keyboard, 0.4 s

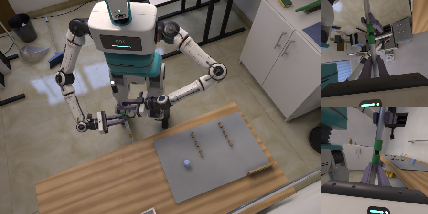R -239 1259 657, 97 0 23, 23 1 -97, 21. L -250 1112 654, -93 34 15, -16 0 -99, 21. Base. Camera 1309, -2 87 50, 100 3 0

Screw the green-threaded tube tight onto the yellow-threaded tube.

R> x21 L> f1 w1 e14 x20
